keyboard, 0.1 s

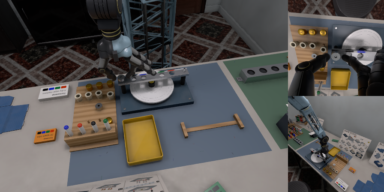R -119 502 530, 1 100 0, 99 -1 17, 36, tips 0 -31 176, 30 122 159, 0 28 178, -30 125 157. Base. Camera 620, -4 77 64, 100 6 0

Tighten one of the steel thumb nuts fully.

> x1
